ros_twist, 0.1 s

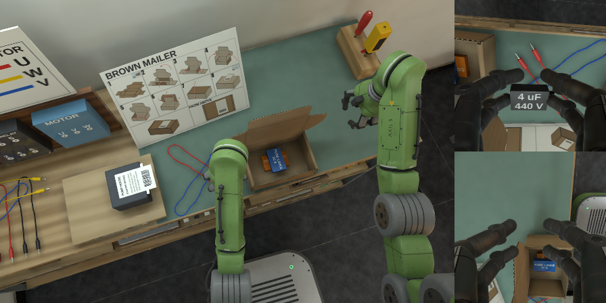R 550 -295 220, 9 0 -100, -100 0 -9, 30, tips 18 -23 147, 18 23 147, -18 23 146, -18 -23 146. L 476 109 143, 8 2 -100, -10 100 1, 17, tips 18 18 143, 18 -15 142, -18 -30 146, -18 29 146. Base. Camera 259 161 1092, 30 -8 -95, -26 -97 0

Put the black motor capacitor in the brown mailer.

right_twist: {linear: {x: 0.001, y: -0.003, z: -0.002}, angular: {x: 0.00, y: 0.00, z: 0.00}}
right_gripper: {position: 0.030}
right_thumb: {thumb_x: 0.000, thumb_y: 0.000, thumb_z: 0.000}
right_index: {index_x: 0.000, index_y: 0.000, index_z: 0.000}
right_middle: {middle_x: 0.000, middle_y: 0.000, middle_z: 0.000}
right_ring: {ring_x: 0.000, ring_y: 0.000, ring_z: 0.000}
left_twist: {linear: {x: 0.030, y: -0.259, z: -0.029}, angular: {x: 0.00, y: 0.00, z: -0.09}}
left_gripper: {position: 0.017}
left_thumb: {thumb_x: 0.000, thumb_y: 0.000, thumb_z: 0.000}
left_index: {index_x: 0.000, index_y: 0.000, index_z: 0.000}
left_middle: {middle_x: 0.000, middle_y: 0.000, middle_z: 0.000}
left_ring: {ring_x: 0.000, ring_y: 0.000, ring_z: 0.000}
cmd_vel: {linear: {x: 0.000, y: 0.000}, angular: {z: 0.00}}
